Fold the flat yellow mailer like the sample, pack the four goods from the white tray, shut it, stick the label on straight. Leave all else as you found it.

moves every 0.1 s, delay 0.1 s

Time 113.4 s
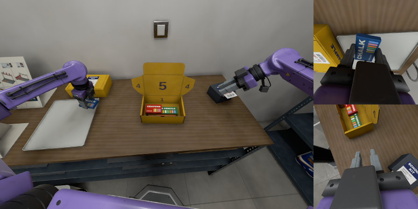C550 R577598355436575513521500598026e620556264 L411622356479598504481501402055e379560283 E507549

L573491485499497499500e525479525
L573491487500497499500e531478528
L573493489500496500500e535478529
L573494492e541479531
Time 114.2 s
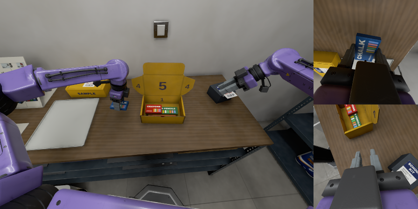C550 R577598355436575514521500598026e620556264 L456618350479598503488500401055e403548301 E507549

L574501507500497499500e562495526
L574501508500497499500e564499523
L573502509500497499500e566502519
L573502509500497499500e568505515
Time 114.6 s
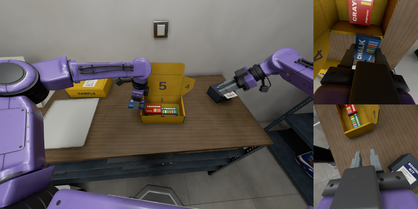C550 R577598355436575514521500598026e620556264 L479618351479598501492500400055e423547308 E507549

L573502509500497499500e570509511
L573501509501497499500e571512506
L571501508501497500500e572516501
L564501507501497500500e566518497
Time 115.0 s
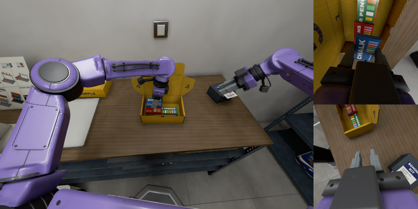C550 R577598355436575514521500598026e620556264 L502619354479598500495499400055e446550311 E507549

L554501506
L536501504
hold
hold
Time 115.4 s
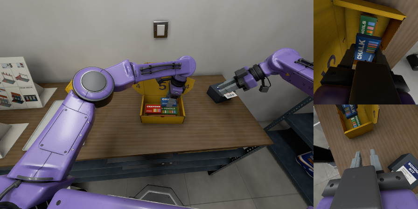C550 R577598355436575514521500598026e620556264 L518619355479598500497499400055e461555309 E507549

hold
hold
L500499501500500499500
hold
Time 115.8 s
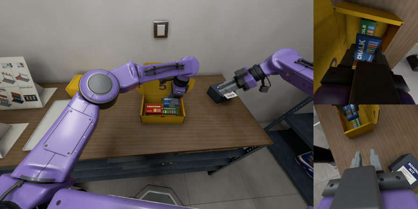C550 R577598355436575514521500598026e620556264 L519619356479598500497500400055e461555309 E507549

hold
L499520500
L500538499
L500546499
